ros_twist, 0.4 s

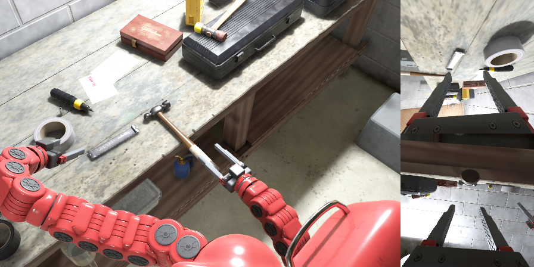R 525 378 74, 45 89 -10, -89 45 -1, 54. L 353 756 111, 74 3 -67, -4 100 0, 71. Camera -78 172 1045, 55 22 -81, 40 -92 2

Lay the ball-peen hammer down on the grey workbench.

right_twist: {linear: {x: -0.008, y: -0.019, z: 0.020}, angular: {x: -0.10, y: 0.04, z: -0.03}}
right_gripper: {position: 0.054}
left_twist: {linear: {x: 0.003, y: -0.001, z: 0.000}, angular: {x: 0.00, y: 0.00, z: 0.00}}
left_gripper: {position: 0.071}
